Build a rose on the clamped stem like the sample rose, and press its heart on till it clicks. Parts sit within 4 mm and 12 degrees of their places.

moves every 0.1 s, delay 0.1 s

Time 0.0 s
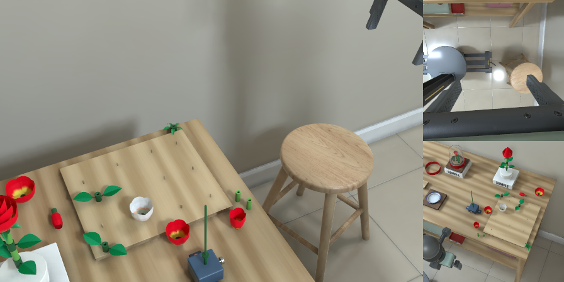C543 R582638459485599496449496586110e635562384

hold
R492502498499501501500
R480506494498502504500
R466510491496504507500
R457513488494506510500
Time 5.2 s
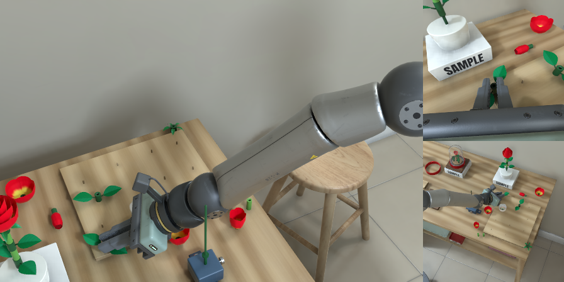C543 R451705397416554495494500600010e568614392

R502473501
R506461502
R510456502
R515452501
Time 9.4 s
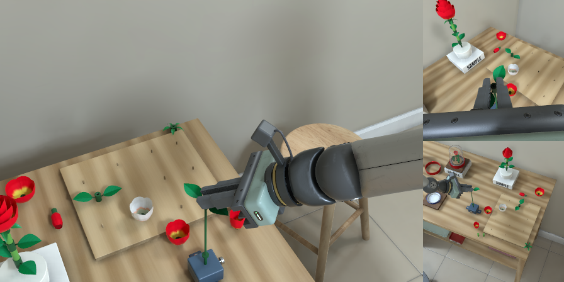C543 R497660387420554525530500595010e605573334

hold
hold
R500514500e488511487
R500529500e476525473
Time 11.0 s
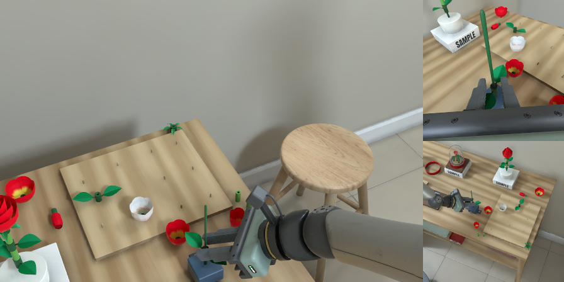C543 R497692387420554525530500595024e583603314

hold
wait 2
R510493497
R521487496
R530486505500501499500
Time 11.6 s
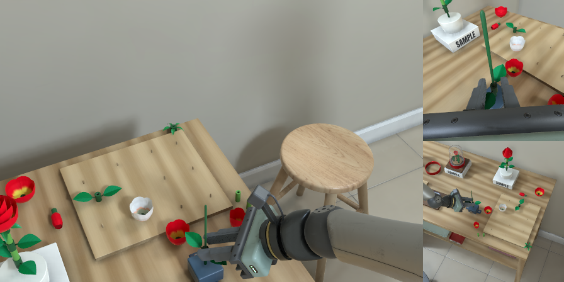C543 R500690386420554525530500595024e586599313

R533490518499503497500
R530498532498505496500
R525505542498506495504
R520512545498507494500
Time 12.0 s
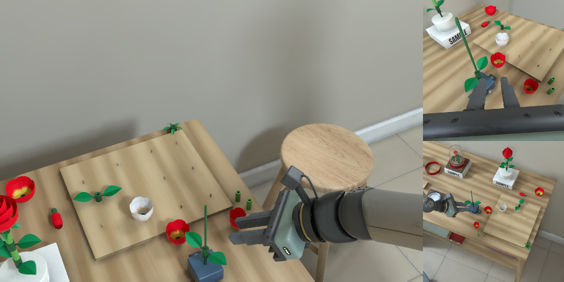C543 R513688396424558529535500594026e587592322

R517514546498507494500
R513517544498505495500
R510520541499503497500e475517527
R504519530e476521519
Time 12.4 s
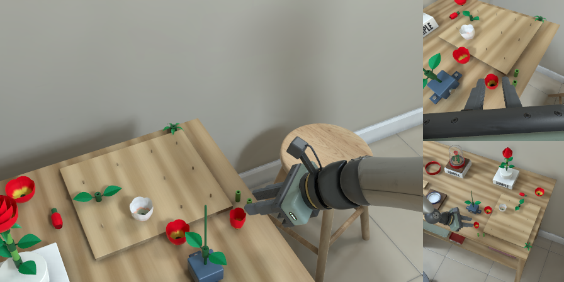C543 R520693414431564533543500590028e580593332

R500517518e482518513
R500509509e491511506
R500503503
hold
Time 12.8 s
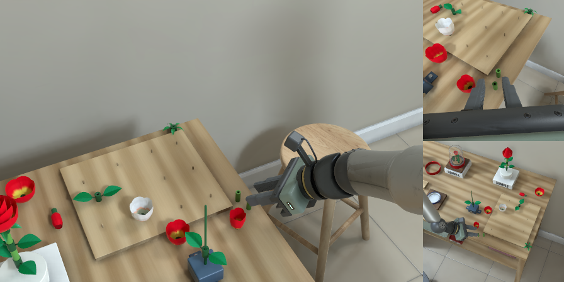C543 R521700424432565533544500590028e572601338

hold
R498506501
R495513503
R494514504
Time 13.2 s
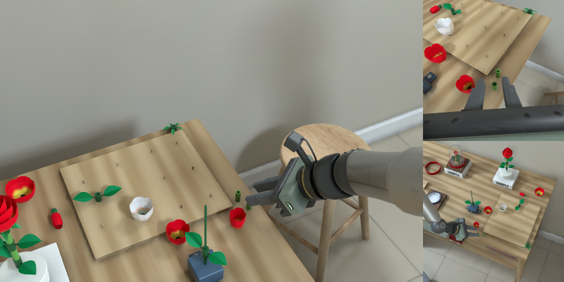C543 R520702424432565534544500590028e570604339

R495512502
R497508501
R498505501
hold
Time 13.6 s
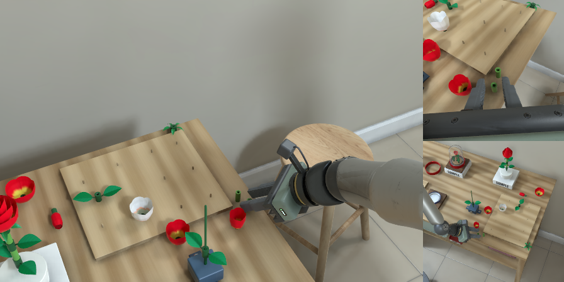C543 R518707425432565534544500590028e568608340

hold
R500500500500500500480
hold
hold
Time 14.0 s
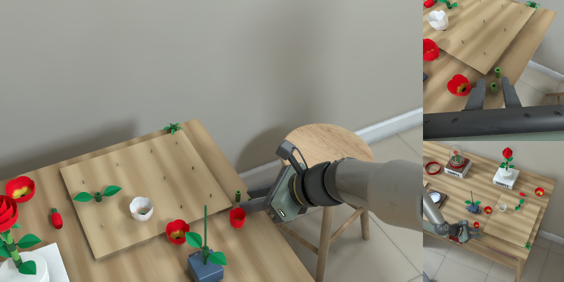C543 R518707425432565534544500590014e568608340

hold
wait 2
R499489499
R498476496
R494465490500499500500
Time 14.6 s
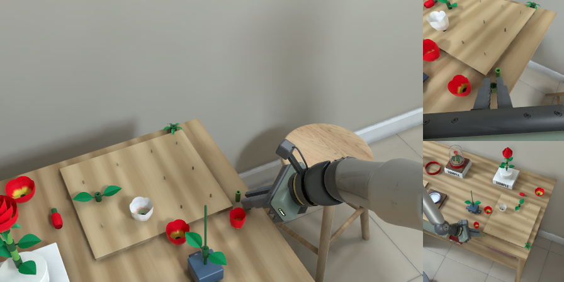C543 R517705425432565534544500590010e569606340

R489460484500496500500e527464496
R487458481500492500500e530463500
R487458479500489500500e532464506
R486459478500487500500e533466509
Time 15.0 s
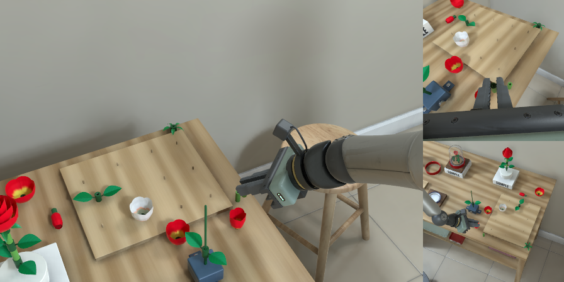C543 R513686417429565528536499593010e584586340

R485459476500487500500e533470510
R485460475500489500500e532474508
R485462473500492500500
R484465472
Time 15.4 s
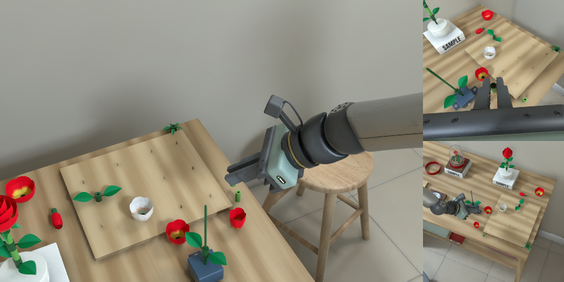C543 R506668406425565515519499598010e599574343

R483467470
R483473467
R483482467
R487497475
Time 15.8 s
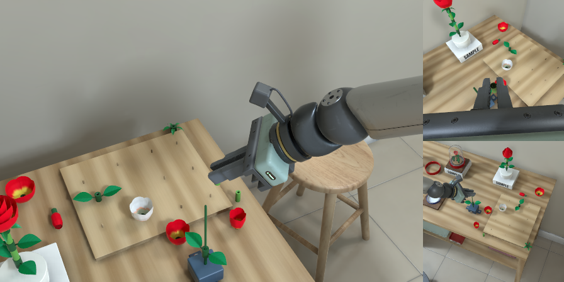C543 R500656394425565513517499599010e607570343

R494509486
R497509494
hold
R500501500
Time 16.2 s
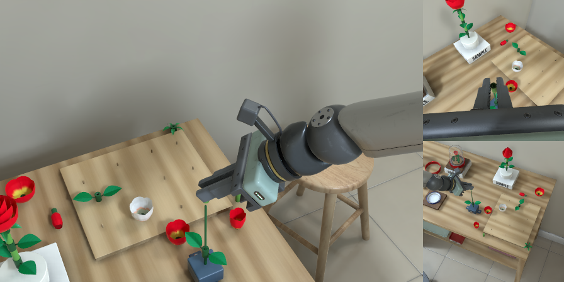C543 R496657387425565514517499599010e607570340

hold
hold
hold
R501502500
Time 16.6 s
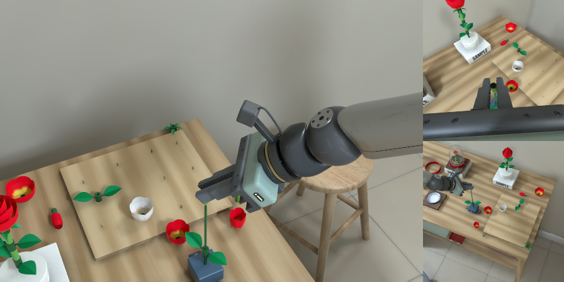C543 R496657387425565513517499599010e606571340

R501504500
R500505500
R500505500
R500505500
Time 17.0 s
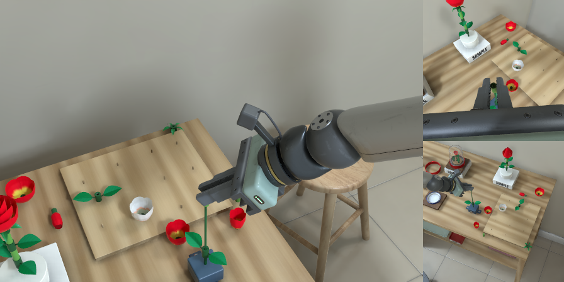C543 R497659387425565513517499599010e605571339

R500504500
hold
hold
hold
R500513500
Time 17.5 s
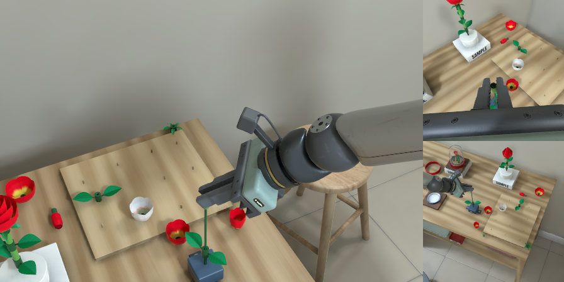C543 R497660387425565513517499599010e605572339

R500525500e481516485
R500532500e477521481
R501533500e476523482
R500534500e475524484
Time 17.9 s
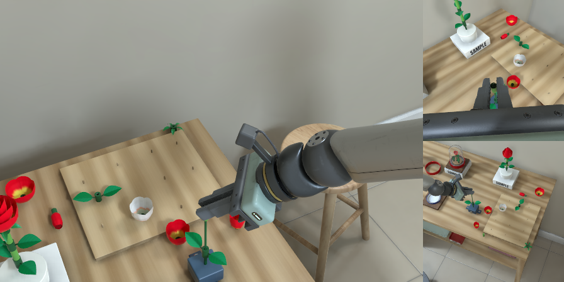C543 R497671387425565513517499599010e595580331

R500533500e477525486
R500528500e480523488
R500523500e485519491
R501515500e490512495
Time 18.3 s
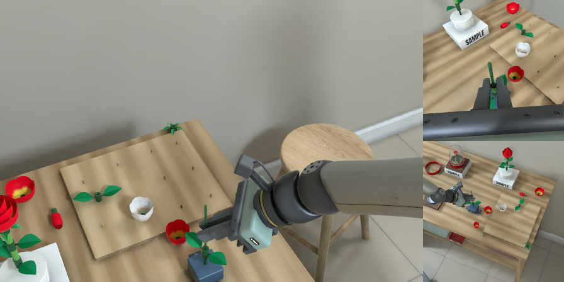C543 R496683387425565513517499599010e588588327

R501508500e495506498
R500503500e498502500
R500502500500500500512e499501500
hold
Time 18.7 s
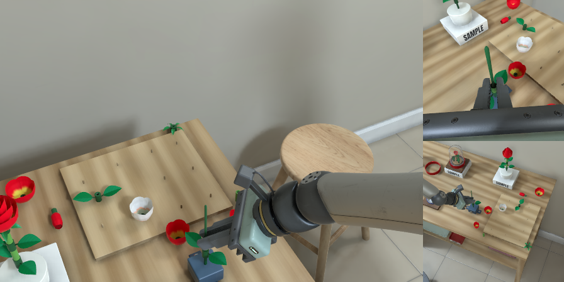C543 R497688387425565513517499599010e585592325

hold
hold
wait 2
R509492499
R517484501500499500500
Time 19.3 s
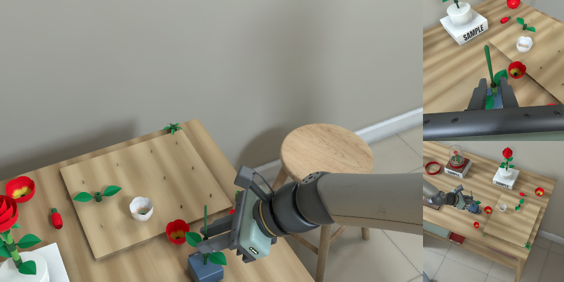C543 R497688387425565513517499599022e585592325

R516484516
R506489533500498499500
R490497539e483505527
R476503537499498500500e473517526
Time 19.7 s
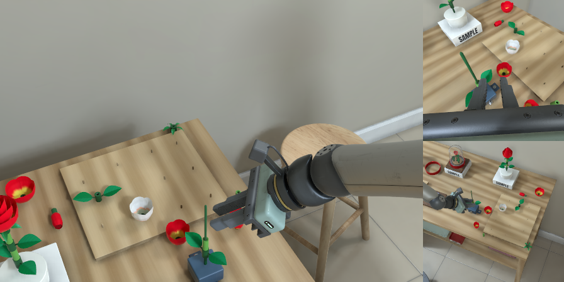C543 R500681398425565512515499599022e586587334

R467508533499497500500e470522526
R464508531500497500504e471525526
R461509527500497500500e474526525
R459509523500497500500e475528525
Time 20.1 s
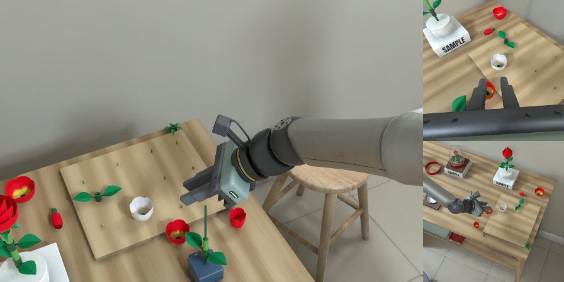C543 R487685411425566508511500599026e576595343

R457510521500498500500e477530524
R456511519500498500500e478533524
R456512518
R456513516
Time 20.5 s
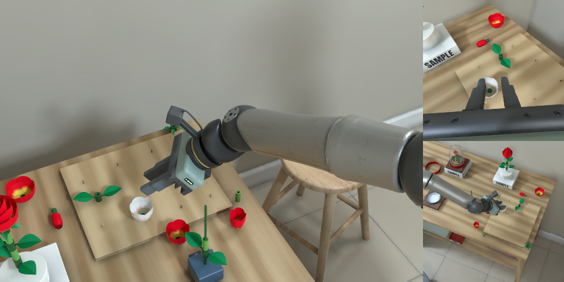C543 R465690421425566505507500600026e563612357

R456515513
R459516511
R469516507
R479515503
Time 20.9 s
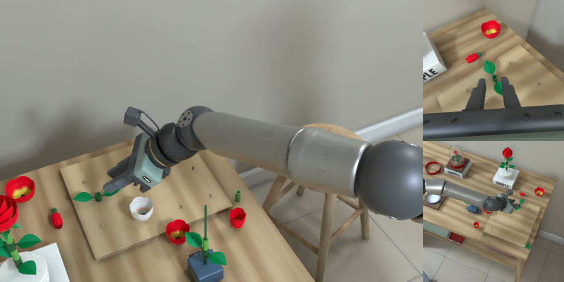C543 R448697426425566505507500600026e557628368

R489508500
hold
hold
hold
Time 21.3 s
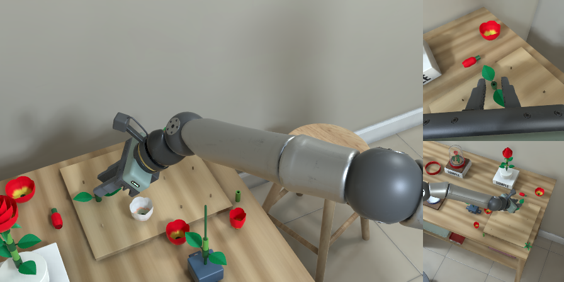C543 R446699426425566505507500600026e556632370

R496507500
R494513500
R494515500
R495511500e497515502
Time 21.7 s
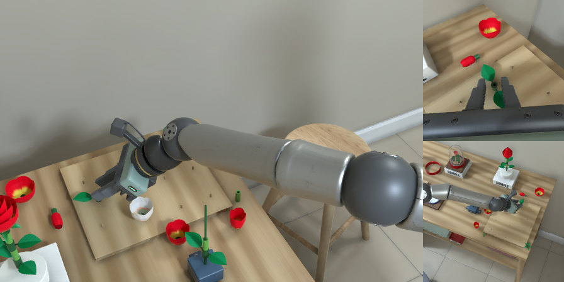C543 R444703426425566505507500600026e556635371

R496509501e498512502
R497505500
hold
R500500499
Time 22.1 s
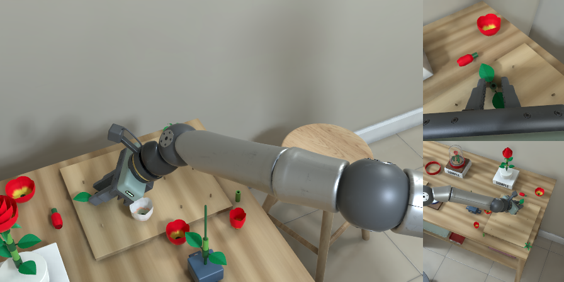C543 R442706427425566505507500600026e555639372

R500500499500500500483
hold
hold
hold
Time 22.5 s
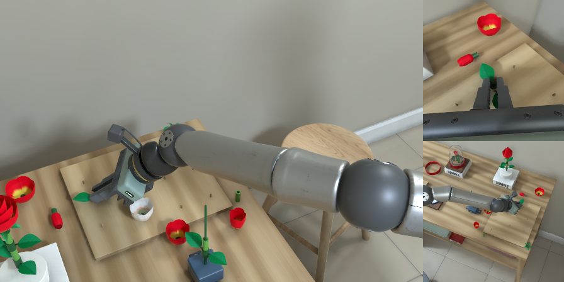C543 R442706426425566505507500600010e555639372

hold
R500500500500500500497
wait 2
R502488498
R506475496500499500500
R515466490500496500500
R522464485500493500500e510459481
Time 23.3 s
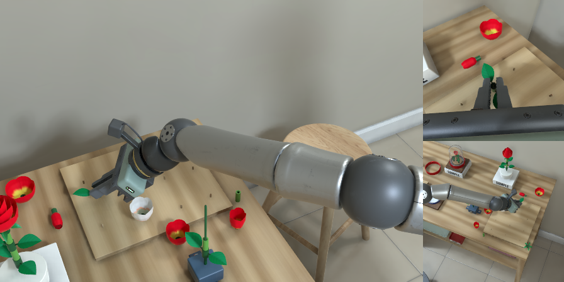C543 R443701425425566505506500600009e556634370

R526462480500491500500e512458481
R528463479500489499500e515459484
R530464478500488499500e517461487
R531465477500488500500e519462488
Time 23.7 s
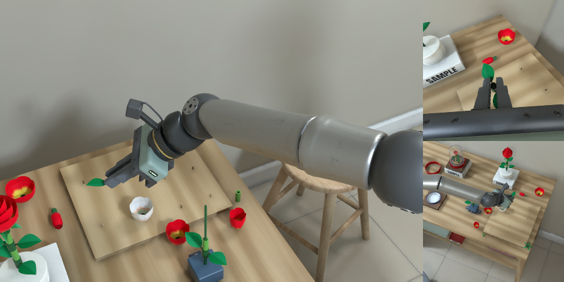C543 R455684418425566495493500600009e561616362

R532467476500487500500e520464490
R532468476500487499500e521466491
R533470475500487499500e523468491
R535471474500488499500e525469491
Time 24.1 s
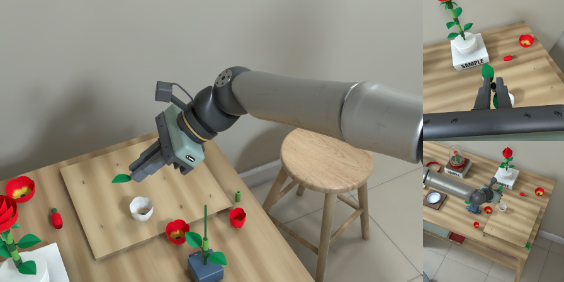C543 R471667406427566479473500596009e573596356

R536473473499489499500e527470490
R536477472499490500500e528470489
R537484471500493500500e531471487
R535491472500495499500e531474487
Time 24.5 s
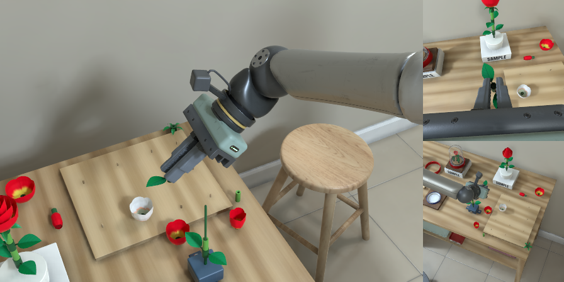C543 R485657395431565469459500591009e583585352

R526502479e521485491
R515511488
R506509495
R502503499
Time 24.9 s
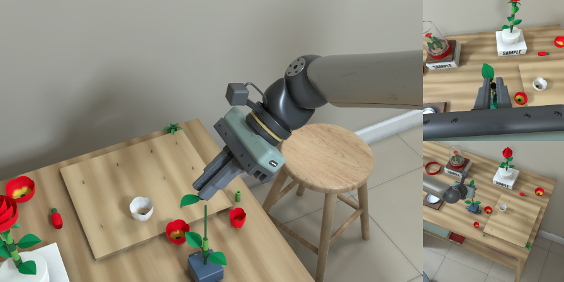C543 R497658386433566466455501589009e592578348

hold
hold
hold
R500502500
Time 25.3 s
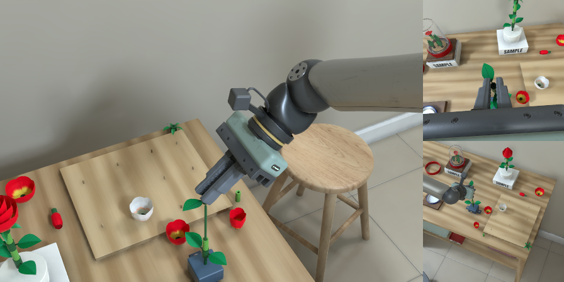C543 R497658386433566466455501589009e592578348

R500504500
R500505501
R500505501
R500505500
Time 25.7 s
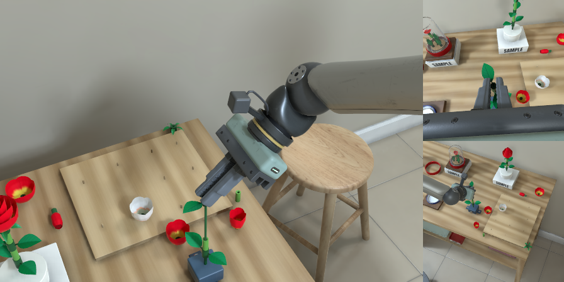C543 R497660386433566466455501589009e591579348

R500505500
hold
hold
R500500500
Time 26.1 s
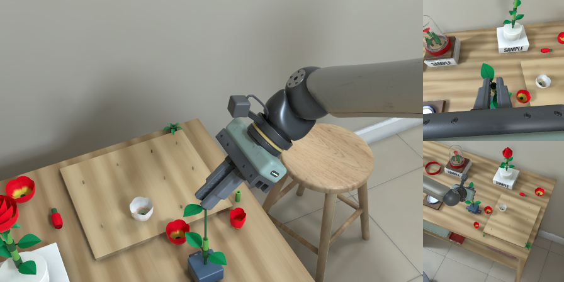C543 R497662386433566466455501589010e591579349

hold
R500505500
R500516500
R500527500
R499533500500500500506
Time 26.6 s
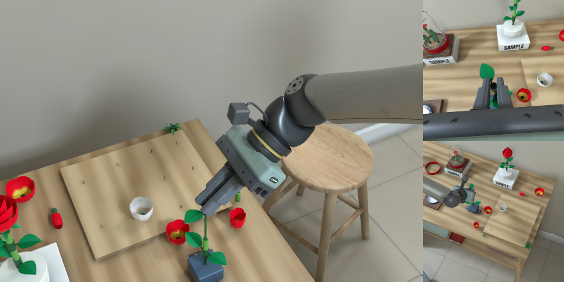C543 R497667386433566466455501589011e589580349

R500533500e482516499
R500529500e484515498
R500522500
R500513501
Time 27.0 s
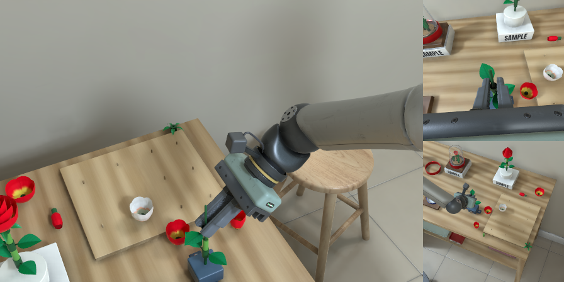C543 R497681386433566466455501589011e581588349

R500506500
R500502500
R500501500500500500513
hold
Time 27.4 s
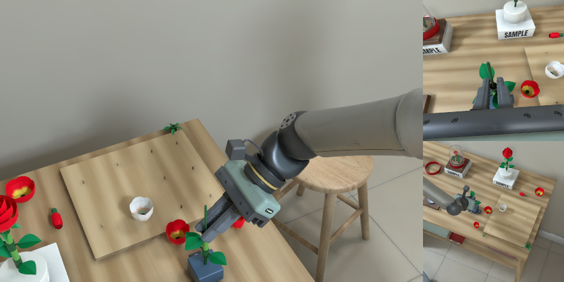C543 R497683386433566466455501589011e580589349

hold
hold
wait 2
R510490505
R520482511500501500500
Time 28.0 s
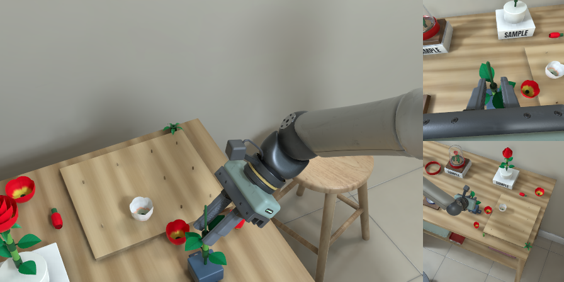C543 R498681387433566466455501589024e581587350

R526482521500508501500
R526489529500514500500e518484501
R523496533500517500500e511490500
R517504532500519500504e505496500
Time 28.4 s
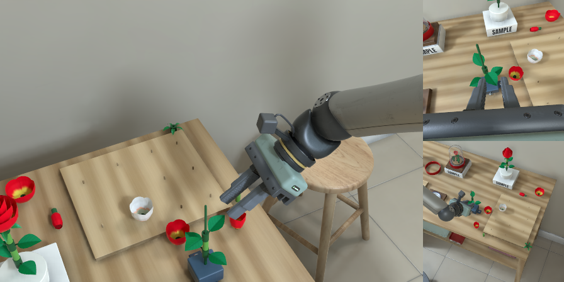C543 R508676397428565476469500595024e587581351

R513510531500519500500e500500499
R511512529500519501500e496504498
R509514527500519501500e492507496
R508517526501519500500
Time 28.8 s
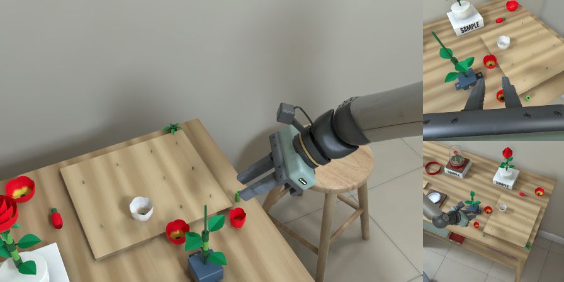C543 R514681411424565501502501600028e587582350

R506519526501519500500
R505522526500519500500
R503525525500518500500
R500528523501518500500
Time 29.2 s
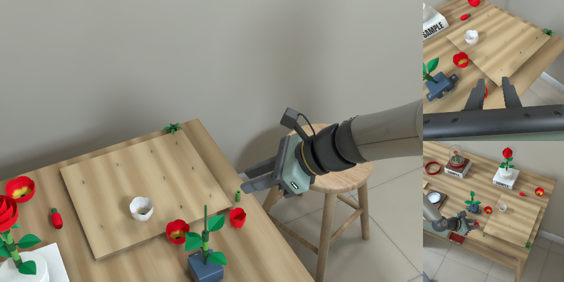C543 R517691423427565523530500595028e579590348

R497527518501515500500
R496523512500510500500
R497513506500505501500
R499504501
